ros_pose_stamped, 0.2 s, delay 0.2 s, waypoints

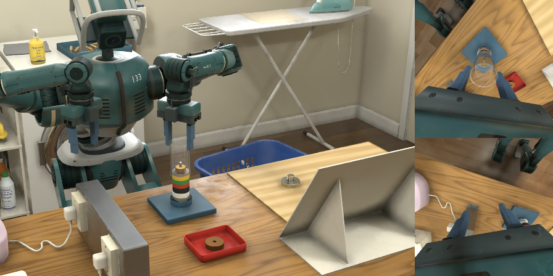R 401 -198 206, 0 -1 -100, -50 87 -1, 66. L 504 37 204, -2 1 -100, 83 56 -1, 57. Base. Camera 2027 -637 902, -83 41 -38, 45 90 0
right_pose: {position: {x: 0.4013, y: -0.1983, z: 0.2055}, orientation: {x: 0.257, y: -0.966, z: 0.003, w: 0.000}}
right_gripper: {position: 0.0663}
left_pose: {position: {x: 0.5041, y: 0.0366, z: 0.2039}, orientation: {x: -0.467, y: -0.884, z: 0.001, w: 0.008}}
left_gripper: {position: 0.0566}
base: {forward: 0.0000, left: 0.0000, turn_left: 0.000}

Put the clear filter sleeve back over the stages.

right_pose: {position: {x: 0.4012, y: -0.1985, z: 0.2057}, orientation: {x: 0.251, y: -0.968, z: 0.004, w: 0.000}}
left_pose: {position: {x: 0.5044, y: 0.0368, z: 0.1926}, orientation: {x: -0.467, y: -0.884, z: 0.002, w: 0.008}}
left_gripper: {position: 0.0534}
base: {forward: -0.0006, left: 0.0003, turn_left: 0.000}
